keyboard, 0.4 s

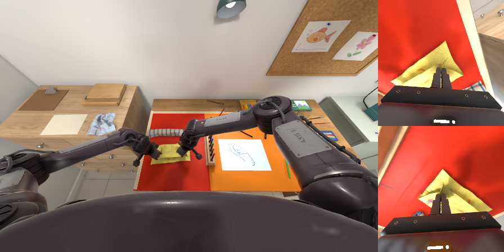R -29 733 304, -16 98 14, -66 0 -75, 2. L -193 732 285, 12 98 16, -81 0 59, 2. Base. Head 0 56. Camera 1529, 0 83 56, 100 0 0

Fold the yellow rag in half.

R> d1 f13 s10 x2 L> f15 s13 x2
